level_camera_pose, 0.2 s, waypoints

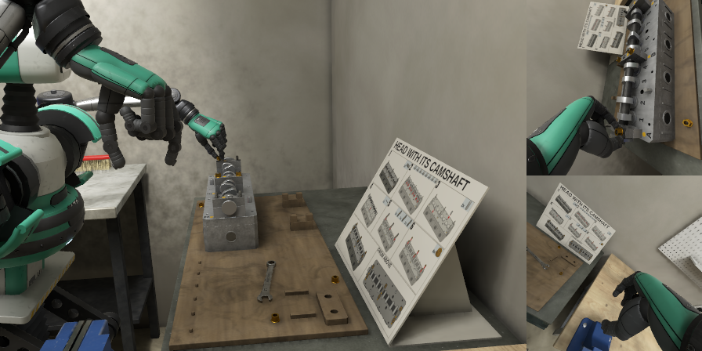R -151 125 589, 0 100 0, 100 0 7, 30, tips 15 16 125, 15 78 126, 6 44 74, -10 40 66, -22 39 59. L -154 328 1498, 31 90 30, -76 5 65, 6, tips 14 -31 124, 16 -60 125, 7 -45 66, -10 -42 58, -21 -41 53. Base. Camera 1341, -1 26 97, 100 5 0
R462531397500600500600500507030t500500500i500500500m500500500r500500500l500500500 L461582625531590530424505565006t500500500i500500500m500500500r500500500l500500500 B500500500

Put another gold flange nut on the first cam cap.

L461582625516593535405505531007
